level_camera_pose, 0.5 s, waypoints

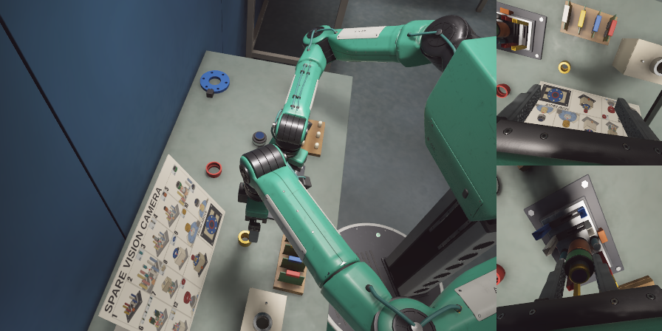R 140 1004 645, 0 100 0, 89 0 -46, 39. L 49 838 417, -1 100 -1, -14 -1 -99, 110. Base. Camera 1115, 3 83 55, 100 -3 0
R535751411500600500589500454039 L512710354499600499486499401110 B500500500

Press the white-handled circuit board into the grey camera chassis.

R535750411500600500589500454054 L513709354500600499490499401110
